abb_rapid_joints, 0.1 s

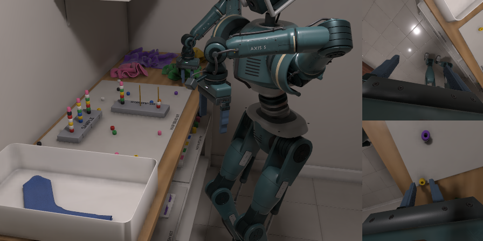R joints 54 131 -98 127 -91 47 -55, 116 -517 49, 1 0 -100, 75 -66 1, 33. L joints -29 131 33 103 124 -80 32, 428 311 278, 0 0 -100, 0 -100 0, 110. Torso joints 435. Base. Camera 942 1213 805, -37 -81 -46, -91 41 1
T_ROB_R: MoveAbsJ [54.1,131.4,-98.0,126.7,-91.2,47.1,-54.5], vmax, fine, tool0;
T_ROB_R: g_MoveTo 32.6;
T_ROB_L: MoveAbsJ [-29.1,131.0,33.4,103.4,123.8,-80.0,32.3], vmax, fine, tool0;
T_ROB_L: g_MoveTo 110.0;
Set_torso [434.7];
Set_base [0.0,0.0,0.0];

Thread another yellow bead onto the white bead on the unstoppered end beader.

T_ROB_R: MoveAbsJ [54.1,130.8,-98.9,126.4,-91.9,46.3,-54.0], vmax, fine, tool0;
